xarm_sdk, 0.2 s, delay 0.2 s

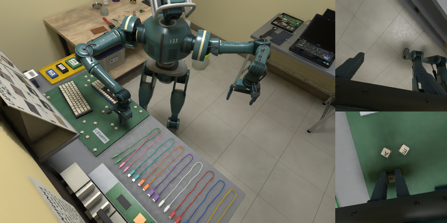R 482 -136 828, 16 -8 -98, -44 -90 0, 17. L 322 472 1069, 0 0 -100, 0 -100 0, 110. Base. Camera 1074 210 1825, -60 -8 -80, -24 97 8
right.set_servo_cartesian([481.6, -135.5, 828.1, -179.9, -10.4, -26.4])
right.set_gripper_position(130)
left.set_servo_cartesian([321.8, 471.7, 1068.6, 180.0, 0.0, 0.0])
left.set_gripper_position(850)
base.move(0.0, 0.0, 0.0)

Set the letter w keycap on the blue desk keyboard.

right.set_servo_cartesian([479.6, -136.2, 835.1, -180.0, -10.3, -26.4])
right.set_gripper_position(81)
base.move(-0.3, -0.2, 0.0)
